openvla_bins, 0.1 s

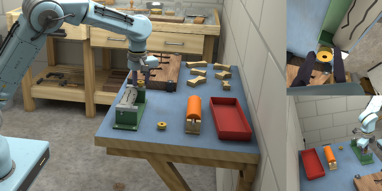R -25 -46 1257, -4 90 42, -87 18 -46, 38. Camera 571, 3 -91 -42

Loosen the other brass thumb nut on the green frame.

127 127 130 127 164 144 135
